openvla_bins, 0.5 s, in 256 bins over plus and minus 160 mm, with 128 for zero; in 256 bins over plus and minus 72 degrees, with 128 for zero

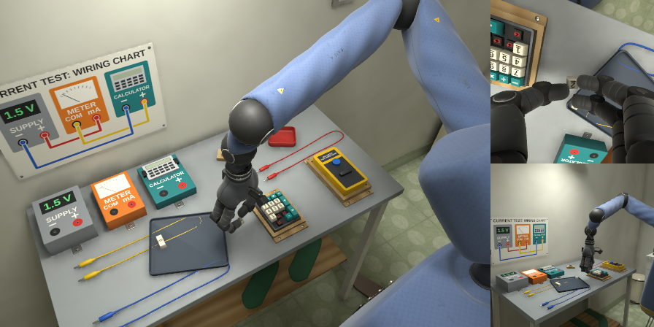R -20 141 1077, -3 67 74, -71 51 -48, 5, tips 0 -15 159, 15 15 161, -15 9 160. Camera 954, 1 -68 -74

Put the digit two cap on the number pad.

198 110 150 127 145 147 0 128 128 128 128 128 128 128 128 128
